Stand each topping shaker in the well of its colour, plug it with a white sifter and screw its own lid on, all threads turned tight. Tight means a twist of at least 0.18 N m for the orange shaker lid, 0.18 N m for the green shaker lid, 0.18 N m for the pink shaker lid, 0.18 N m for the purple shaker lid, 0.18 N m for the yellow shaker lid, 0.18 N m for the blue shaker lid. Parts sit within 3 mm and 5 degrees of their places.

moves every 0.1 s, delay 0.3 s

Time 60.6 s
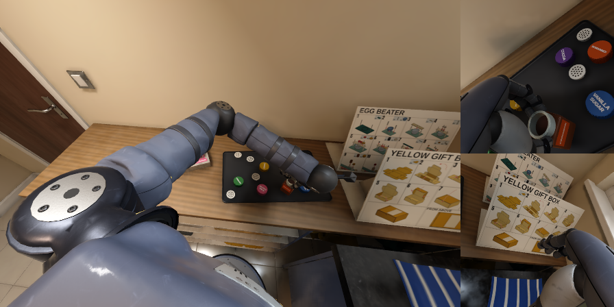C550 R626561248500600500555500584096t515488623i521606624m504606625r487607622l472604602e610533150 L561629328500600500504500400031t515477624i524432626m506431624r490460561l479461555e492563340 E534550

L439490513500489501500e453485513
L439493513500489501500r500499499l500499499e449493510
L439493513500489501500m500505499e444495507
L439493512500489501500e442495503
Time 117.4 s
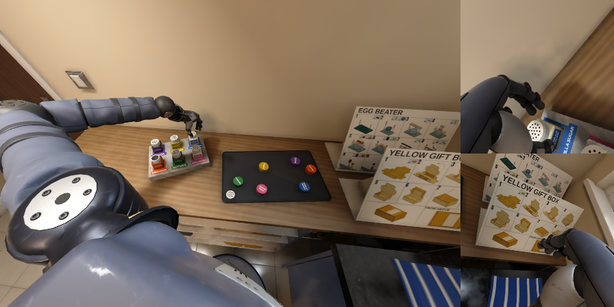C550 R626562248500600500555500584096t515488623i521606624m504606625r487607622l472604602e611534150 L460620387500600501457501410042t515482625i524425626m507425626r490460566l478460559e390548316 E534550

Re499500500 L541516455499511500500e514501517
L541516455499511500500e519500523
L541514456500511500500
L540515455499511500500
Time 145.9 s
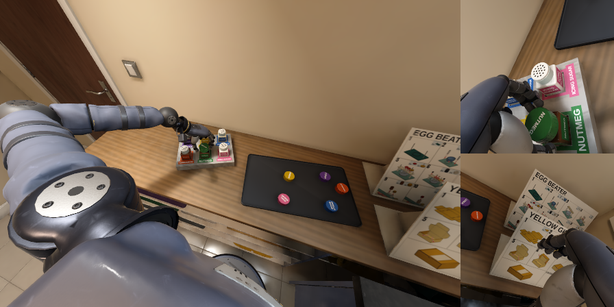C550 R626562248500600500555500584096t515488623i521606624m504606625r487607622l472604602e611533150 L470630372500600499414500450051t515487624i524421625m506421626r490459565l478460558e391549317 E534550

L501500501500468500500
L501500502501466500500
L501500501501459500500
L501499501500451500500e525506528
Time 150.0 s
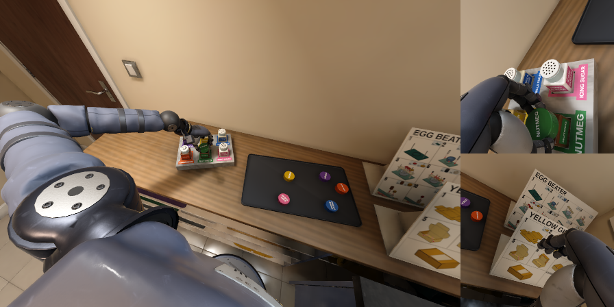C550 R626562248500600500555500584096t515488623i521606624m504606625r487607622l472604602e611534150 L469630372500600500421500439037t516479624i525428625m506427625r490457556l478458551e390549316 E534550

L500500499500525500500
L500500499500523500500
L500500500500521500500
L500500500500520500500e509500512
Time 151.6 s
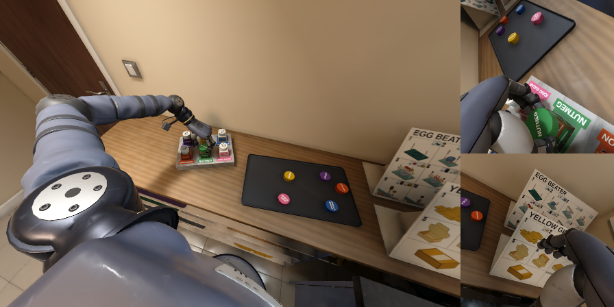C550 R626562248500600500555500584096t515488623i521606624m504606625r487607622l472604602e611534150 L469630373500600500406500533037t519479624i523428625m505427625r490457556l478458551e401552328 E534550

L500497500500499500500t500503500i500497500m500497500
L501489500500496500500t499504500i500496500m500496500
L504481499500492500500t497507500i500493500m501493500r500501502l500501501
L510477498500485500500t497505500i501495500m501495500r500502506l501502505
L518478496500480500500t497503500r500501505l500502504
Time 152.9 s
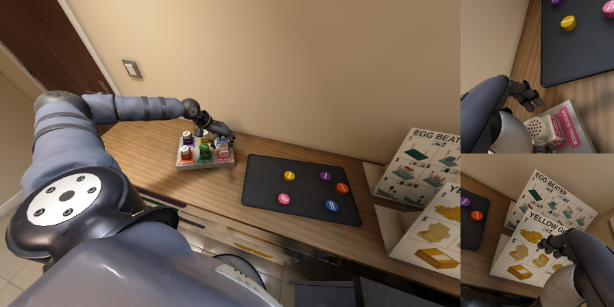C550 R626562248500600500555500584096t515488623i521606624m504606625r487607622l472604602e611533150 L494624368499600500403499475054t515488624i524419625m506419625r490461565l479461559e402550329 E534550

L545523492500477500500r500500501
L540520494501477500500
L532515495501478500500
L523510496501482499500
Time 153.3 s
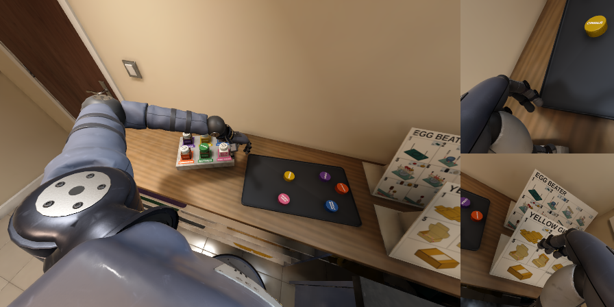C550 R626562248500600500555500584096t515488623i521606624m504606625r487607622l472604602e611533150 L514634364500600499415499447054t515488624i524419625m506419625r490460566l478461559e416558338 E534550

L513506497501488499500
L504503499
hold
hold
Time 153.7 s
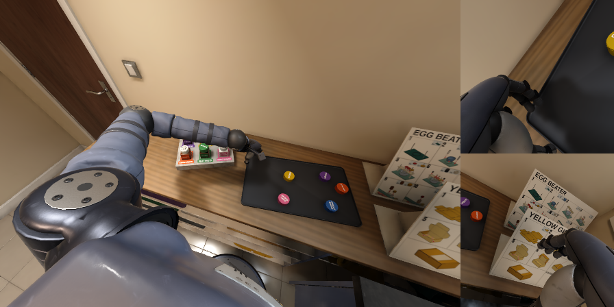C550 R626562248500600500555500584096t515488623i521606624m504606625r487607622l472604602e610534150 L527640362500600500434500425054t515488624i524419625m506419625r490460566l478461559e431569342 E534550

hold
hold
B500500499
B500500490
B500500474
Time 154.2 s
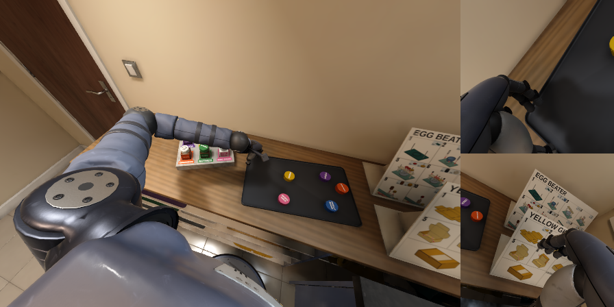C550 R626562248500600500555500584096t515488623i521606624m504606625r487607622l472604602e611534150 L528640362501600500436501423054t515488624i524419625m506419625r490460566l478461559e433570343 E534550

R500500499 L501500499 B500500456
L503499498 B500500444
R502500497 B500500438
B500500438
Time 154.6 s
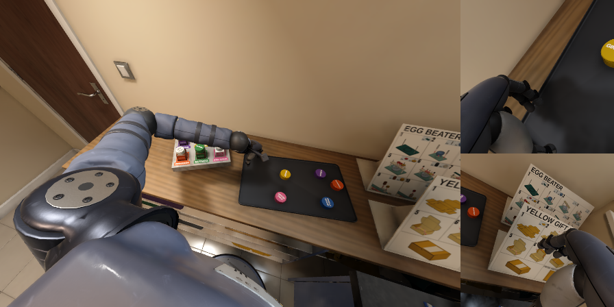C550 R626562248500600500555500584096t515488623i521606624m504606625r487607622l472604602e612534151 L528640362501600500436501423054t515488624i524419625m506419625r490460566l478461559e431570341 E534550

B500500444
B500500456
B500500472
R499500502 L498501501 B500500489
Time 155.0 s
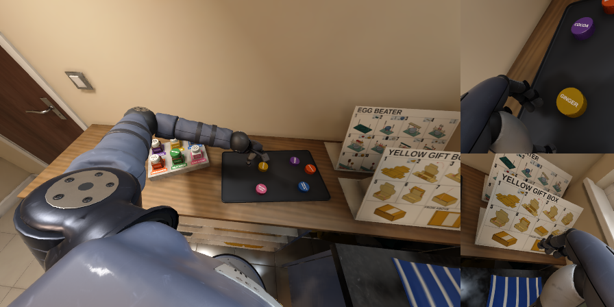C550 R626562248500600500555500584096t515488623i521606624m504606625r487607622l472604602e611533152 L528640362500600500436500423054t515488624i524419625m506419625r490460566l478461559e430570342 E534550

hold
L498500501
hold
hold
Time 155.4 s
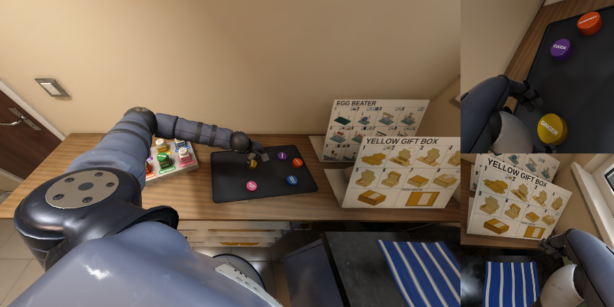C550 R626562248500600500555500584096t515488623i521606624m504606625r487607622l472604602e610533150 L528640362500600500436500423054t515488624i524419625m506419625r490460566l478461559e433570343 E534550

hold
L502506499
L503513499
L502516500
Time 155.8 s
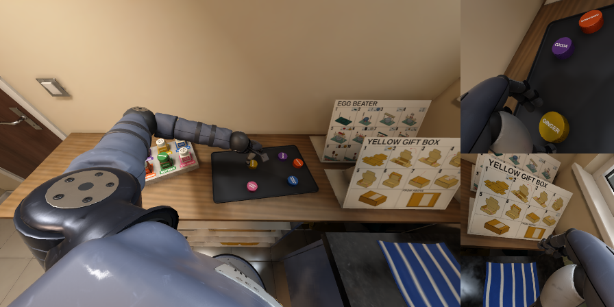C550 R626562248500600500555500584096t515488623i521606624m504606625r487607622l472604602e611533150 L527640362500600500436501423054t515488624i524419625m506419625r490460566l478461559e433570343 E534550

L501515500
L499512500
L499508500
L500504500
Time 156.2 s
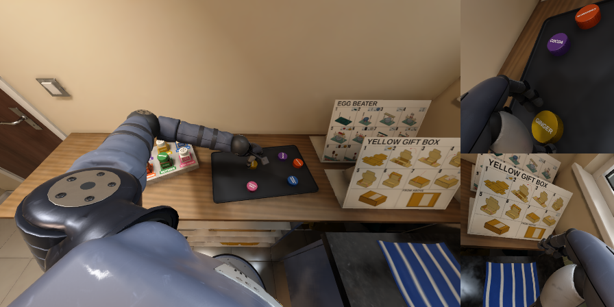C550 R626562248500600500555500584096t515488623i521606624m504606625r487607622l472604602e611533150 L528645362501600500436500423054t515488624i524419625m506419625r490460566l478461559e434573342 E534550

hold
hold
Lt500496500i500504500m500504500
Lt500495500i500505500m500505500
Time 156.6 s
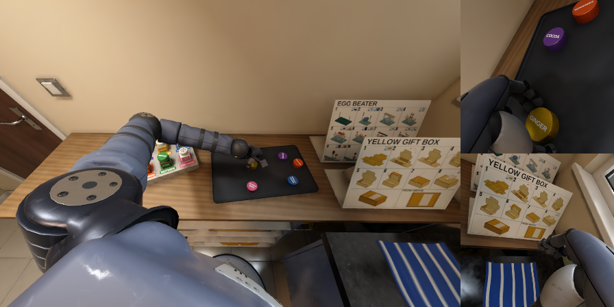C550 R626562248500600500555500584096t515488623i521606624m504606625r487607622l472604602e611533150 L528648362501600500436501423054t515488624i524419625m506419625r490460566l478461559e435575342 E534550

Lt500495500i500505500m500505500
Lt500496500i500505500m500505500
Lt500496500i500505500m500505500
Lt500496500i500505500m501505500
Lt500499500i500501500m500501500
Lt501489498i499504499m500505498r500500499l501500499
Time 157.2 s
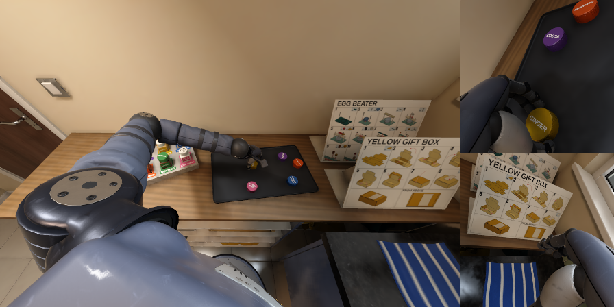C550 R626562248500600500555500584096t515488623i521606624m504606625r487607622l472604602e611533150 L528648362501600500436501423043t515483624i524425625m506424625r490460566l478461559e435575342 E534550

Lt502478495i499509498m500509497r500500497l501500497
Lt502471492i499513497m500513495
L499499500500499500500r500500497l501500497
L495491500500495500500t501475494i498513497m499514496r500500497l501499497
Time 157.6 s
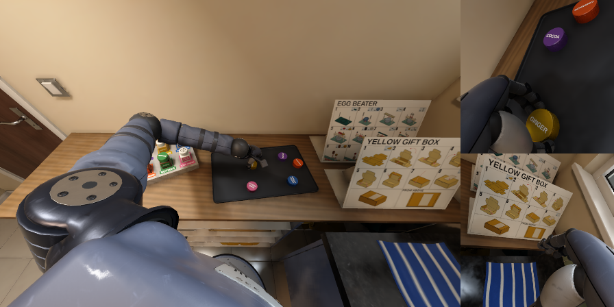C550 R626562248500600500555500584096t515488623i521606624m504606625r487607622l472604602e611533150 L528648362501600500436501423040t515482624i524427625m506427626r490460566l479461559e435575342 E534550

L489483501500489500500t501481496i498511498m499511497r500500497
L477478504500481500500r500500497l500500498
L465478506500474500500t502480495i499510498r500500497l500500498e481490497
L453479508500471500500t502478495m500511497e474488494
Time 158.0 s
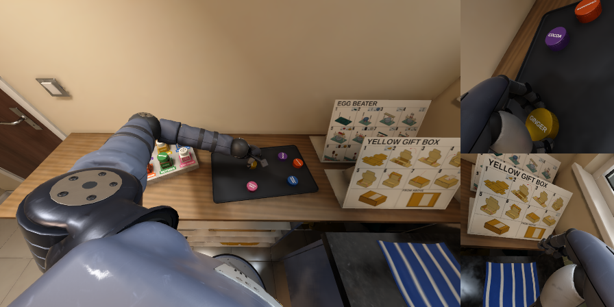C550 R626562248500600500555500584096t515488623i521606624m504606625r487607622l472604602e610533150 L527647362500600500439500421037t515480624i524428625m506427625r490460562l479461555e434574342 E534550

L445481510500470500500t502475494i499512497m500512496r500499498l500499498e469486491
L441484511499470500500t502472493i499514497m500514496
L440485511499470500500t502471492l500499499
L440485510500471501500m500515495r499499499l500499499
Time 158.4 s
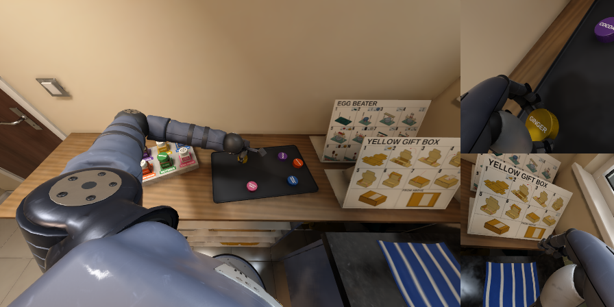C550 R626562248500600500555500584096t515488623i521606624m504606625r487607622l472604602e610533150 L513637364501600501470501405038t515480624i524428625m506427625r491460559l479460553e425570340 E534550

L441485510500471501500
L441485510499470501500
L440486510499470501500t503471492r500498499l500499500
L440486511500470500500
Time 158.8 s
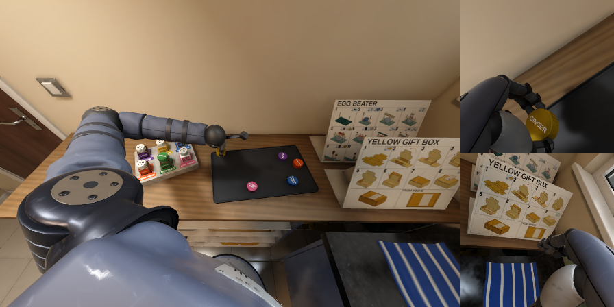C550 R626562248500600500555500584096t515488623i521606624m504606625r487607622l472604602e611533150 L487630369501600501515500401037t515480624i524428625m506427625r490459557l479459551e411564334 E534550

L441485511500470500500t503475493i498512497m500513496
L441485511500471501500t503477494i498511497m500512496
L441485511500471501500t503478495i498510498m500511497
L442487510499470500500t502480496
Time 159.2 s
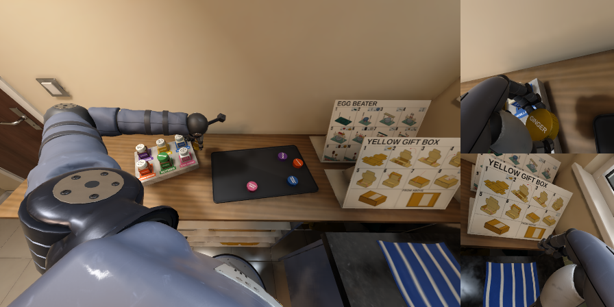C550 R626562248500600500555500584096t515488623i521606624m504606625r487607622l472604602e611533150 L460624373501600500558500418037t515480624i524428625m506427625r490457556l478458551e400557326 E534550

L443489510499470500500
L450495509500471501500
L459502508500472501500
L473509505500476501500t501479495m499510497
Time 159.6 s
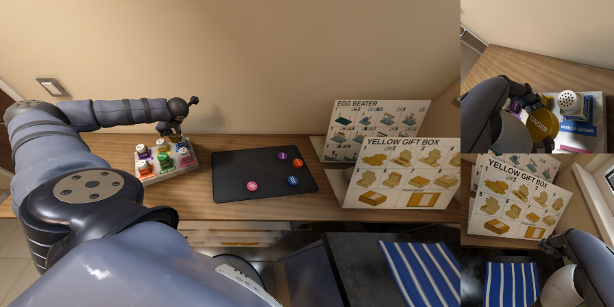C550 R626562248500600500555500584096t515488623i521606624m504606625r487607622l472604602e611533150 L434618378501600500588499452038t516480624i524428625m506427625r490457556l478458551e393550319 E534550

L486513503500482500500
L495512501500490500500
L499508500m500510497
L500505500
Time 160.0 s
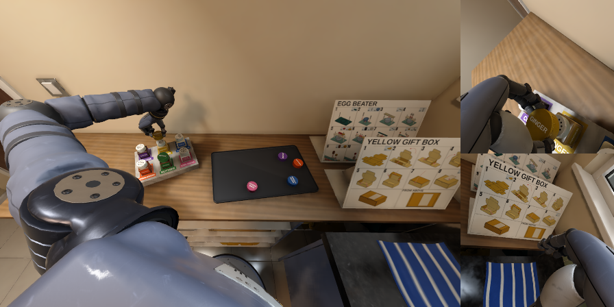C550 R626562248500600500555500584096t515488623i521606624m504606625r487607622l472604602e611533150 L416618381501600500600499492038t516481625i524428625m506428625r490457556l478458551e392550318 E534550

L500503499500500501500
hold
L501501500500500500500
hold
